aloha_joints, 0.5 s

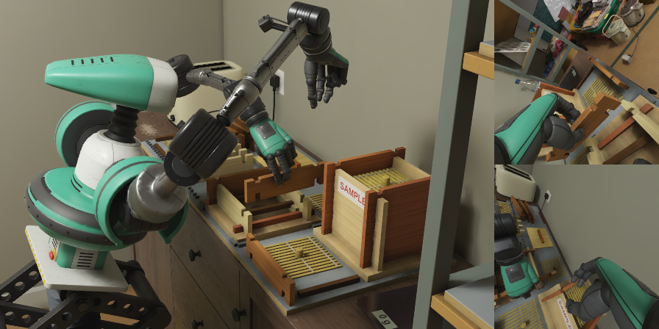R joints 10 133 44 83 140 -82 -8, 497 -248 379, -1 1 -100, 82 57 0, 31, tips 15 24 124, 24 70 125, 6 69 125, -10 40 66, -21 39 59. L joints 132 16 -85 102 97 -58 -5, 452 -160 166, 34 -1 -94, 3 100 0, 7, tips 15 -35 124, 23 -58 126, 5 -58 125, -10 -40 66, -21 -39 60. Torso joints 98. Base. Camera -234 -1419 842, 39 82 -41, 90 -43 0
[2.310, 0.272, -1.476, 1.788, 1.695, -1.007, -0.093, 0.08, 0.015, -0.035, 0.124, 0.023, -0.058, 0.126, 0.005, -0.058, 0.125, -0.010, -0.040, 0.066, -0.021, -0.039, 0.060, 0.183, 2.318, 0.775, 1.442, 2.450, -1.431, -0.142, 0.32, 0.015, 0.024, 0.124, 0.024, 0.070, 0.125, 0.006, 0.069, 0.125, -0.010, 0.040, 0.066, -0.021, 0.039, 0.059, 0.098, 0.000, 0.000, 0.000]

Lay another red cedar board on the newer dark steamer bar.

[2.321, 0.342, -1.504, 1.928, 1.665, -0.976, -0.018, 0.00, 0.016, -0.047, 0.120, 0.022, -0.051, 0.124, 0.005, -0.052, 0.123, -0.010, -0.041, 0.066, -0.021, -0.039, 0.060, 0.184, 2.318, 0.775, 1.442, 2.450, -1.432, -0.141, 0.32, 0.015, 0.024, 0.124, 0.024, 0.070, 0.125, 0.006, 0.069, 0.125, -0.010, 0.040, 0.065, -0.021, 0.039, 0.059, 0.098, 0.000, 0.000, 0.000]
